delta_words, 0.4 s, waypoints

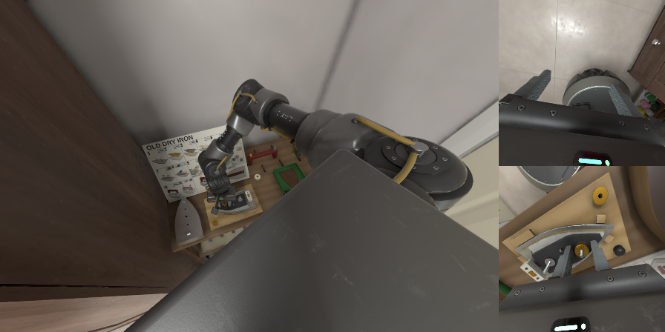R -113 751 318, 0 100 0, -100 0 -9, 34. L -277 1040 -444, 0 100 0, -32 0 95, 110. Base. Head -40 55. Camera 1609, 0 82 57, 100 0 0

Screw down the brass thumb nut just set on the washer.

R right 0 cw 49 close 15 L right 0 B500500500
